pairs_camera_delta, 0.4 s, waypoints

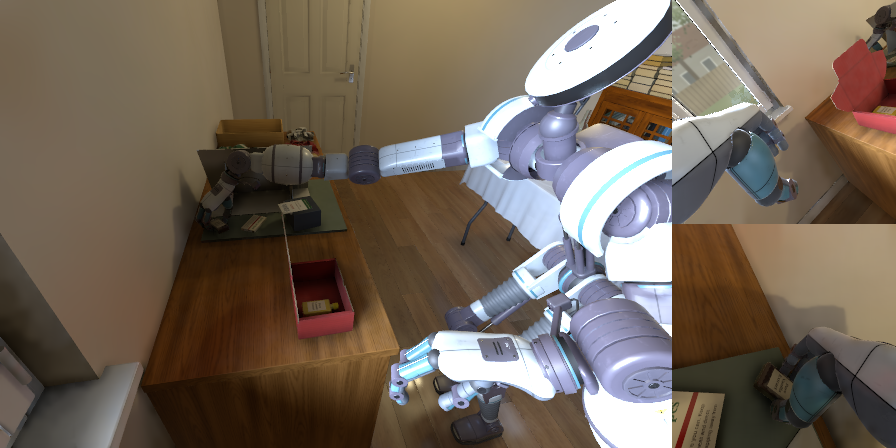R -448 -5 1210, -20 72 67, -68 39 -62, 41, tips 22 27 153, 29 88 154, 6 89 154. L 135 251 480, -36 76 54, 93 36 10, 52, tips 21 -22 153, 30 -94 154, 6 -94 154. Base. Camera 726, 4 -83 -56

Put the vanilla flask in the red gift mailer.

R: position x=+4 y=-14 z=-24 rotation rx=+0.4 ry=+0.2 rz=-0.3 grip=-15 thumb thumb_x=+1 thumb_y=+14 thumb_z=-3 index index_x=+0 index_y=-11 index_z=-2 middle middle_x=+0 middle_y=-6 middle_z=-2 | L: position x=+0 y=+1 z=+0 grip=+1 thumb thumb_x=+0 thumb_y=+0 thumb_z=-1 index index_x=+0 index_y=+0 index_z=+0 | base forward=+0 left=+0 turn_left=+0.0
